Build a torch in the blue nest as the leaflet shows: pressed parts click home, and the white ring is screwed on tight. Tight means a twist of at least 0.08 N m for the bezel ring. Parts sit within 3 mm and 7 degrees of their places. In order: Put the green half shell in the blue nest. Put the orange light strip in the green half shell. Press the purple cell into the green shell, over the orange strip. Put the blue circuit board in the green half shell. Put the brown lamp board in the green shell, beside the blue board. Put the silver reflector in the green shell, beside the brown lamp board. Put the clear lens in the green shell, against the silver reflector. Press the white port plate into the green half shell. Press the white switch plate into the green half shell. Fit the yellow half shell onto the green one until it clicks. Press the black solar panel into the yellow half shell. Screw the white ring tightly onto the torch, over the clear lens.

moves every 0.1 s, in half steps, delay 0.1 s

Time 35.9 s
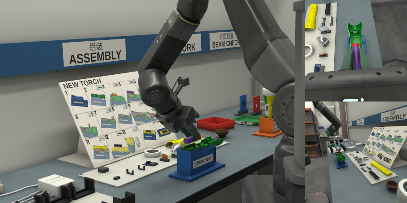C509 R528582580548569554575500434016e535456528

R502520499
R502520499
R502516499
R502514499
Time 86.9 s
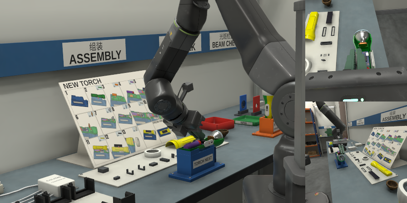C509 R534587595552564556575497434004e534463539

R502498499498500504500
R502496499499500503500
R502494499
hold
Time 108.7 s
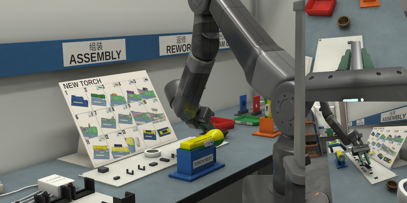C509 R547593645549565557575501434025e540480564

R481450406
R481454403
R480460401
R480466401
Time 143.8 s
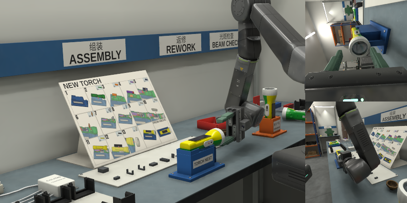C509 R550586605442510419502599510058e582488640

R503472493533476503500
R501472494530476502500
R501472494530478502500
R502472496533478503500
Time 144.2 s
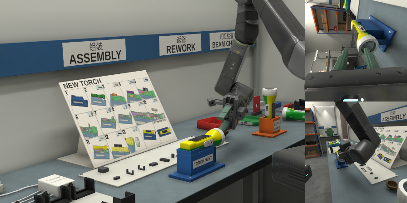C509 R550580604456528415496594533040e581474628

R504472495533476503500
R504472495532476501500
R502474496530478502500
R498478494531478504500
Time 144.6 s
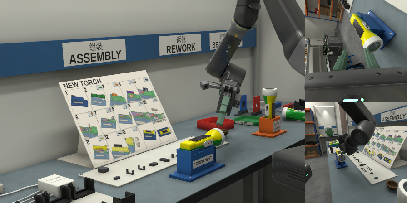C509 R551574603470548418487583554040e582462614

R494482490531478504500
R488488484532478501500
R485494481532476501500
R484498479531476504500
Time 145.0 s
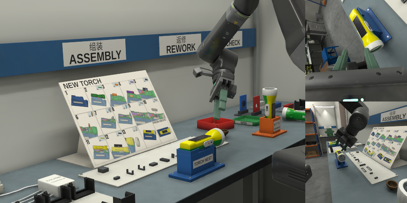C509 R549571601482566427475568569040e583454600

R484500479531478504500
R483502480533478503500
R482506478533478503500
R480510480530478502500
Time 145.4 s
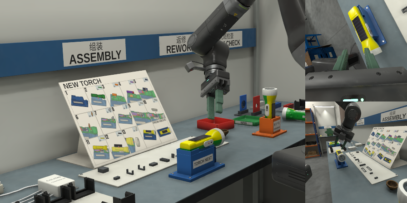C509 R545571597492582443460550577040e584449587

R482512483530478502500
R483514485533476503500
R483514485533478503500
R485518484531478504500
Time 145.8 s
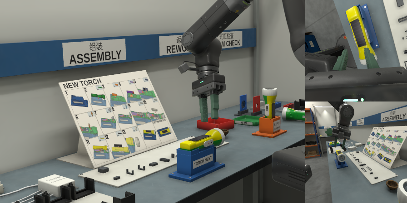C509 R540574593498593463446530578040e584446577

R485520488531478504500
R485520488533478503500
R485520488530478502500
R486520490528480503500
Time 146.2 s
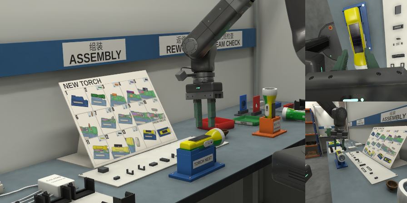C509 R537579590501599486433511573040e583445569

R489518493525482503500
R494512494
R499508498
R502504503500500500500
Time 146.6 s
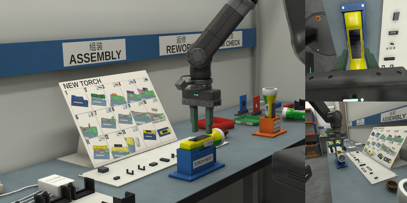C509 R534582588500600500425500567040e579446564

R503502501
hold
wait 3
R504498502
hold
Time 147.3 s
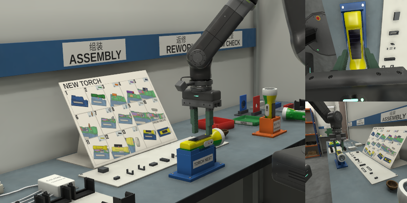C509 R534583588500600500425500566040e579446564

hold
hold
R503506501
R504514502
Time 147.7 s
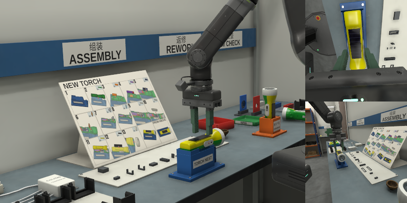C509 R535583589500600500425500566040e579446564

R504516502
R503514501
R502510499
R502508499
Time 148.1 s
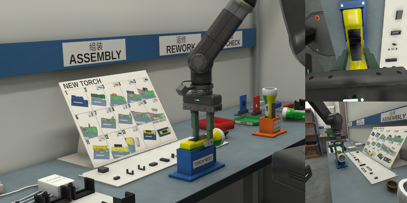C509 R535586589500600500425500566040e576448565

R501512502
R501516502
R501522502
R501528502
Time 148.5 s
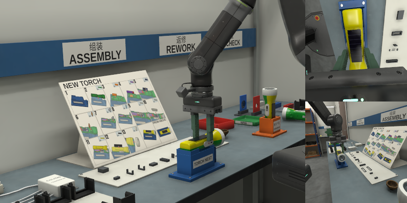C509 R535587589500600500425500566040e574448565

hold
R501528502499500498500
hold
hold
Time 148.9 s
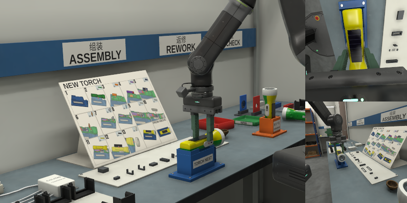C509 R535587589500600499425500566040e574449565

R503516501
R503506501
R503500501
R503494501
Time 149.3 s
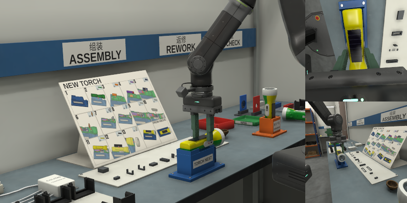C509 R535587589500600499425501566040e575448565

R503486501
R501480502501500502500
R500480500
R502482499
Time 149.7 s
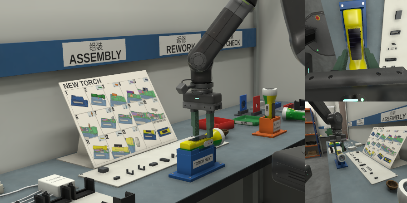C509 R535584589500600500425500566040e577447565

hold
hold
hold
hold
R501486502500500500525
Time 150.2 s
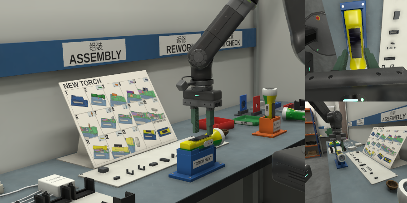C509 R535582589500600500425500566040e579446564

R503470501
R506450498
R513434494
R529426486
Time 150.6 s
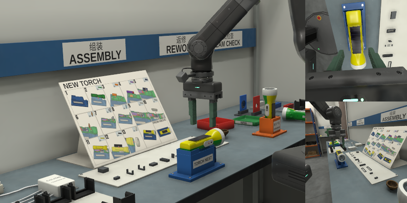C509 R535574589500600500425500566065e585444563

R548430479
R559436474
R558444473
R545460478
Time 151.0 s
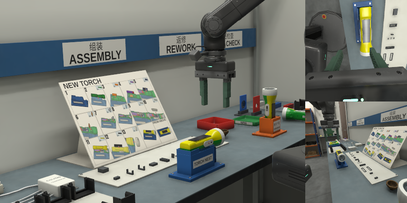C509 R546560584500600500425500566065e606439559

R527476487
R513490494
R504496500
hold
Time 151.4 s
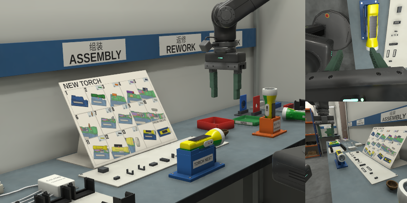C509 R551555581500600500425500566065e618438557

hold
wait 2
R498500501
hold
hold
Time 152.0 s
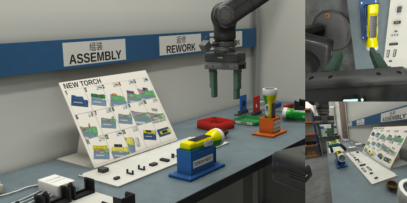C509 R551555581500600500425500566065e618438557

hold
hold
hold
hold
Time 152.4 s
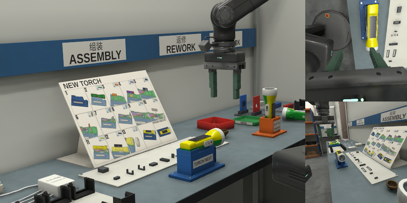C509 R551555581500600500425500566065e618438557

hold
hold
hold
hold
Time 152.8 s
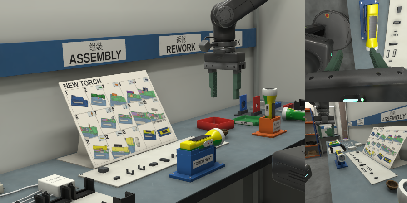C509 R551555581500600500425500566065e618438557

done
